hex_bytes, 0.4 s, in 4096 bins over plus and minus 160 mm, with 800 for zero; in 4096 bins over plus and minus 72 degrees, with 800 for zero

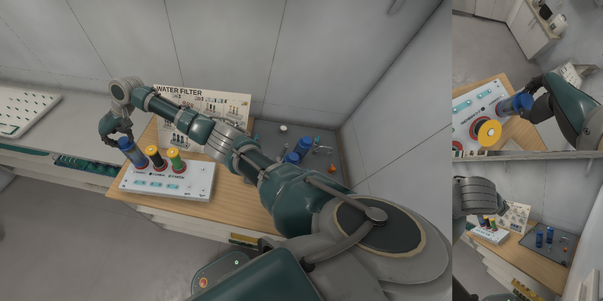R -372 515 388, 0 100 5, -95 1 -30, 32, tips 15 23 124, 24 69 125, 6 71 125, -10 42 56, -22 41 51. Base. Head -27 56. Camera 737, 0 83 56, 100 0 0

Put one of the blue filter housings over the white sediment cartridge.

7FF80881F800800800D1C800800800800800800800800800800800800800800800800800800800800
